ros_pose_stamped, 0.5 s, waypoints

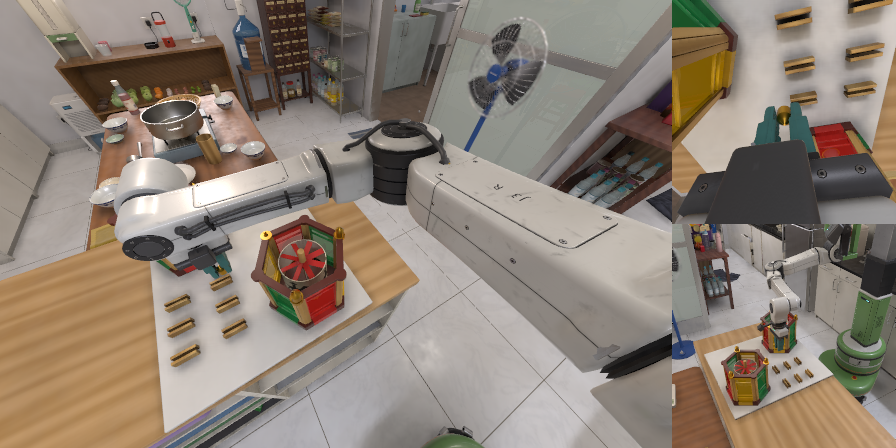R 832 264 963, 1 0 -100, -2 100 0, 17. Base. Camera 508 158 1402, 54 -31 -78, -49 -87 0
pose: {position: {x: 0.8315, y: 0.2645, z: 0.9631}, orientation: {x: -0.009, y: 1.000, z: 0.001, w: 0.003}}
gripper: {position: 0.0166}
base: {forward: 0.0000, left: 0.0000, turn_left: 0.000}

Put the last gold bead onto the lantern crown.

pose: {position: {x: 0.8228, y: 0.1776, z: 1.0531}, orientation: {x: -0.006, y: 1.000, z: 0.001, w: -0.001}}
gripper: {position: 0.0000}
base: {forward: -0.0002, left: 0.0001, turn_left: 0.000}
